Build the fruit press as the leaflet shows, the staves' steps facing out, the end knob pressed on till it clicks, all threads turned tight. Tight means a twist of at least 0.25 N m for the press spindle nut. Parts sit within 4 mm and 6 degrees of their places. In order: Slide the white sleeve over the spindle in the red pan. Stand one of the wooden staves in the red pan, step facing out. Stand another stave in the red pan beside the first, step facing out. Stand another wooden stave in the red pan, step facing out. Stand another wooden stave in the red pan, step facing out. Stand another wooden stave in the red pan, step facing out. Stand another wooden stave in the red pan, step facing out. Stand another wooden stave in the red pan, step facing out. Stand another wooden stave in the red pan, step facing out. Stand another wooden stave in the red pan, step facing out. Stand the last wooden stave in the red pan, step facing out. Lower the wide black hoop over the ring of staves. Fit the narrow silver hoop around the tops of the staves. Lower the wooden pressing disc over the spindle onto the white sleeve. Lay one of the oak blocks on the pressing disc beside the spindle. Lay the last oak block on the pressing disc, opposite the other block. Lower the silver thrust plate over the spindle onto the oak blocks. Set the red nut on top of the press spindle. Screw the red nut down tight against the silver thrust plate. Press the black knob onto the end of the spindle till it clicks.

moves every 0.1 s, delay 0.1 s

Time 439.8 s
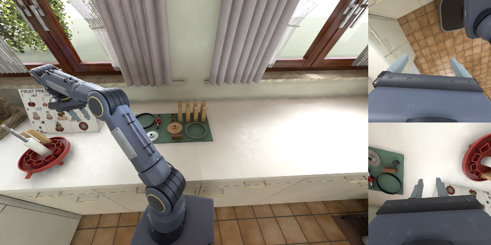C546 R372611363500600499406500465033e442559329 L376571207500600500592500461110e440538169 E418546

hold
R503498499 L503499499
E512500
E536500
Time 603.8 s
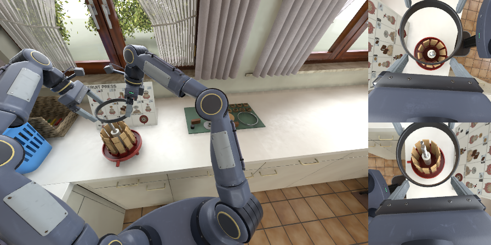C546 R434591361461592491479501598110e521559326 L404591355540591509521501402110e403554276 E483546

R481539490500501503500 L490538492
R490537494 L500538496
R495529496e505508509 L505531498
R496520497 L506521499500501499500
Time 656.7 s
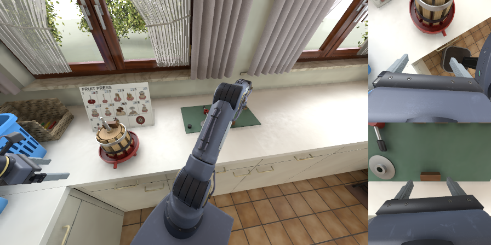C546 R583646404500600500597500524088e541563342 L381613300519591538589500455110e406547210 E441546

R500502499
hold
hold
hold
hold
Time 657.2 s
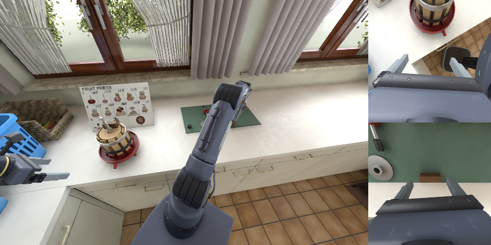C546 R583648404500600500597500524088e541564343 L381613300519591538589500455110e406547210 E441546

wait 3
R501502496500505500500
R502506493500509500500
R502515494500507500500
R501522496
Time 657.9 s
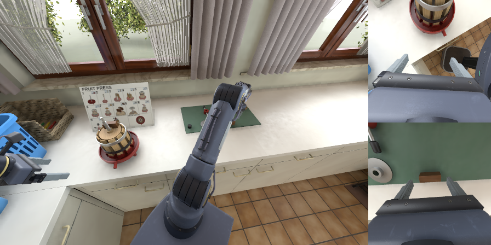C546 R583650403500600500599500516088e541564343 L381613300519591538589500455110e407547210 E441546

R501520498
R501513499
R500505499
hold
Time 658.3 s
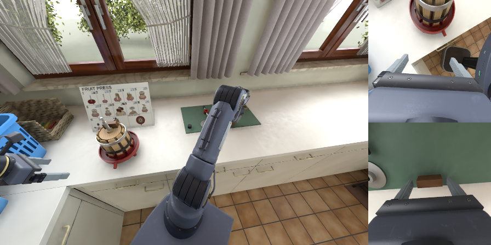C546 R583658403500600500599500515088e542566345 L381613300519591538589500455110e406547210 E441546

hold
R500499499501500500460
R501499499500500500460
R501499498500500500460
hold
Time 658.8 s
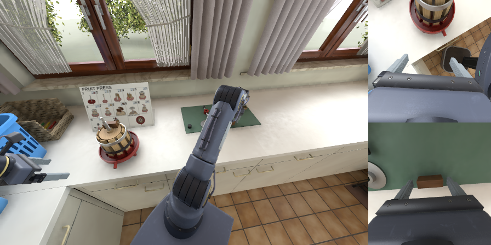C546 R583658403500600500599500515088e542566345 L381613300519591538589500455110e407547210 E441546

R500499498500500500460
R500499499500500500460
R500499499500500500490
R500499499500500500490
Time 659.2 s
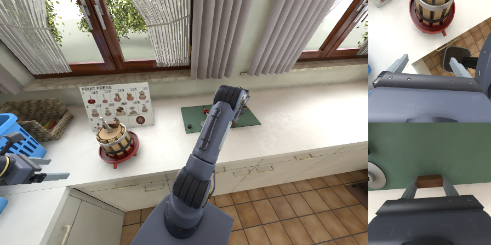C546 R583658403500600500599500515065e542566345 L381613300519591538589500455110e406547210 E441546

R500499499500500500490
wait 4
R501492498
R499485499
R487482500
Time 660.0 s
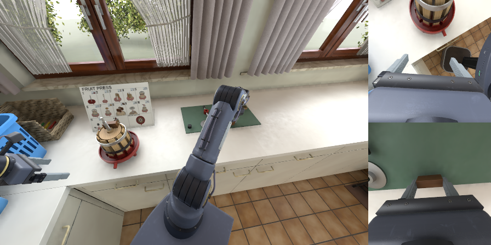C546 R583657403500600500599500515065e542566345 L381613300519591538589500455110e406547210 E441546

R472483502
R456481504
R444479505
R436478504
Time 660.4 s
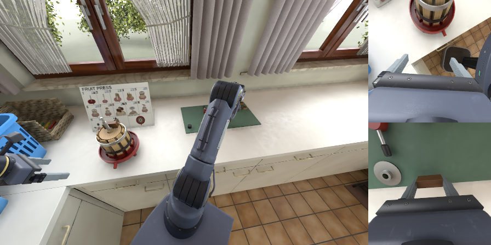C546 R572650404500600500599500515065e536560342 L381613300519591538590500455110e406547210 E441546

R433478503
R433478501
R434478500
R434479498
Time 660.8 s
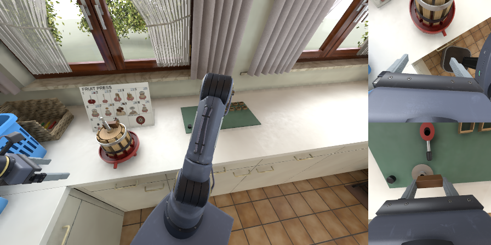C546 R544641406500600500599500515065e526551337 L381613300519591538590500455110e407547210 E441546

R435480497
R434480495
R434481492
R433481489
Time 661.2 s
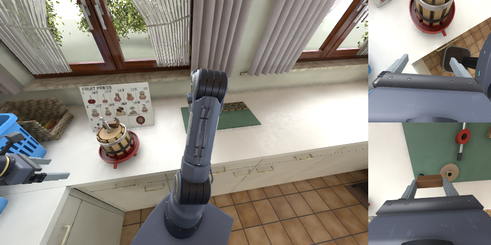C546 R516632406500600500599500515065e519546332 L382613300519591538590500455110e407547210 E441546

R434481487e491497497
R435482484
R435482481
R438483477
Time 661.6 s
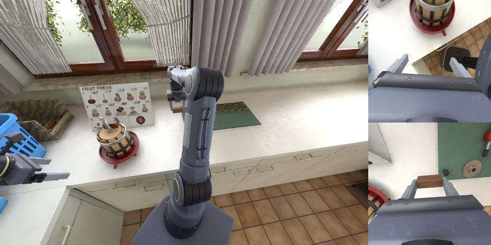C546 R487625401500600500599500515065e514544330 L382613300519591538589500455110e407547210 E441546

R440484472
R441484466
R443484460
R450486455
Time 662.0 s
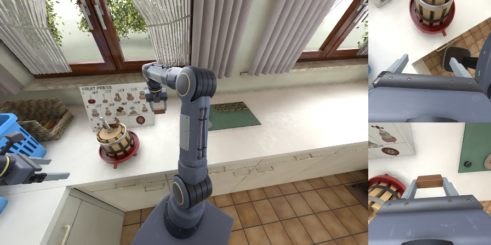C546 R461618389500600500599500515065e509543329 L382613300519591538589500455110e407547210 E441546

R453486449500500500500
R460485446
R464484443
R465482443
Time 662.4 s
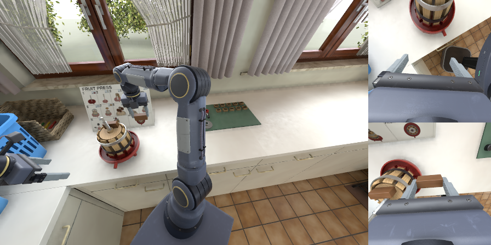C546 R441612369501600500599499515065e505541325 L382613300519591538589500455110e407547210 E441546

R464481446
R459480457
R455482470e466508506
R457492485e463512509
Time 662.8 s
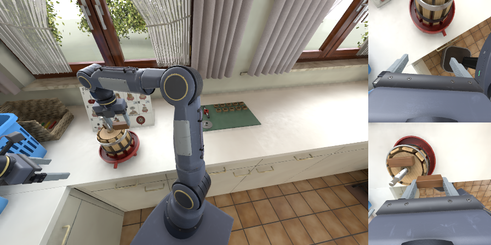C546 R424604347500600500599500515065e498540323 L382613301519591538589500455110e407547210 E441546

R464504496
R478515500
R490520501
R499516500
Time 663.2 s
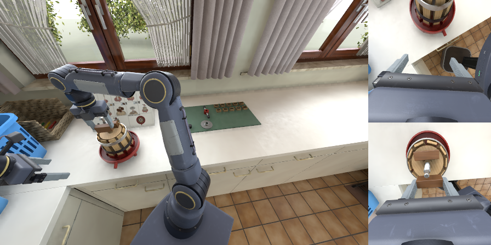C546 R409605344501600499599499515065e486545326 L382613300519591538590500455110e408547210 E441546

R501510500
hold
hold
hold
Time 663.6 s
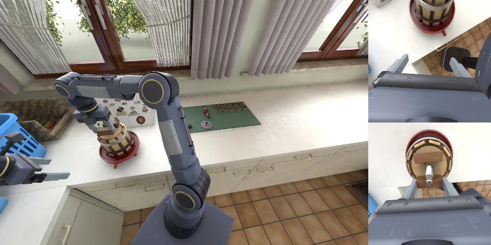C546 R408610344500600500599500515065e485545326 L382613300519591538589500455110e407547210 E441546

hold
hold
hold
R502500499
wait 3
R501499499502500501500
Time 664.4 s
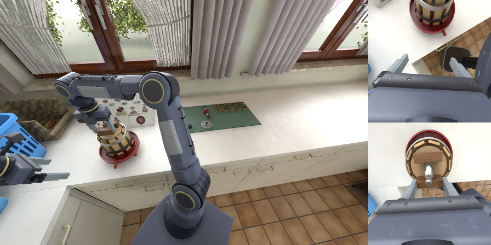C546 R409610344500600500599500515065e485545326 L382613300519591538589500455110e407547210 E441546

R502499499503500501500
R503502498
R502506498
R501509499
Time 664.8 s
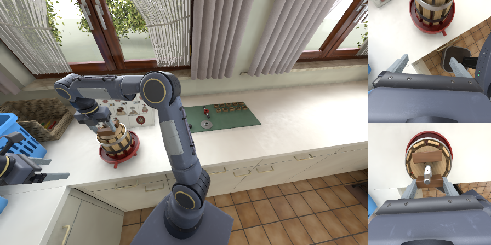C546 R409611344499600502599500515065e486545326 L382613300519591538589500455110e407547210 E441546

R500509500
hold
R501501499
hold
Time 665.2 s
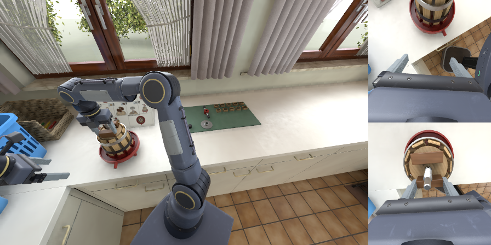C546 R409614344500600502599500515065e486545326 L382613300519591538589500455110e407547210 E441546

hold
R501499499500500500513
hold
hold
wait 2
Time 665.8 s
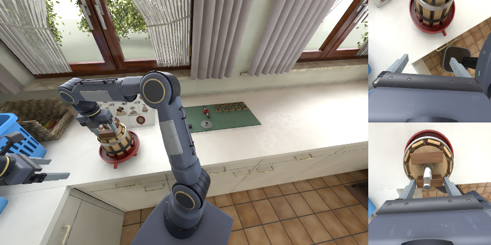C546 R409614344500600502599500515078e486545326 L382613300519591538589500455110e407547210 E441546

hold
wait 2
R501491499
R501483499500500500474
R500480502
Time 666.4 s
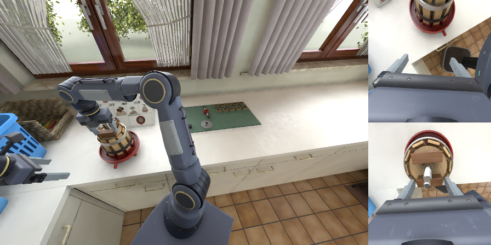C546 R409612344500600502599500515078e486545326 L382613300519591538589500455110e407547210 E441546

R499483509
R500487526
R505492543
R516500554
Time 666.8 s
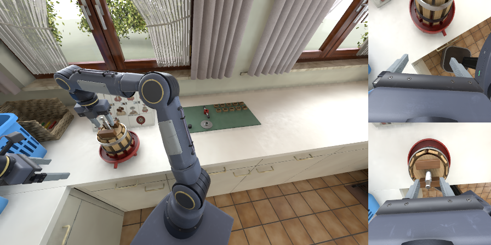C546 R409606352500600502599500515052e485545327 L382613301519591538589500455110e407547210 E441546

R528507557499500500500
R541513553
R549517545
R556520538e531498509
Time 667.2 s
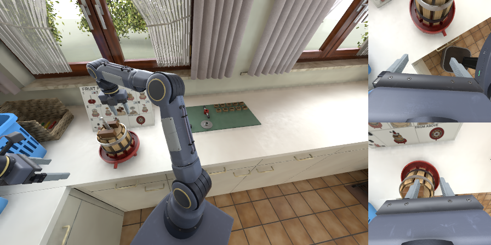C546 R422610375500600501599500515052e488548333 L382613300519591538589500455110e407547209 E441546

R557521531
R559522526500500500500
R562522523
R563522519
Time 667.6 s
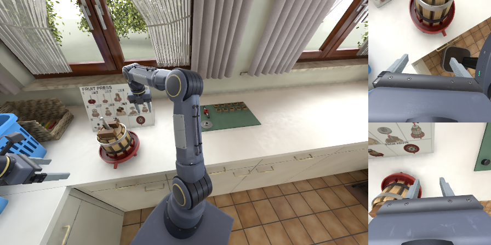C546 R447620388500600501599500515052e501547334 L382613300519591538589500455110e407547210 E441546

R563521516
R564521513
R567521512
R566520510
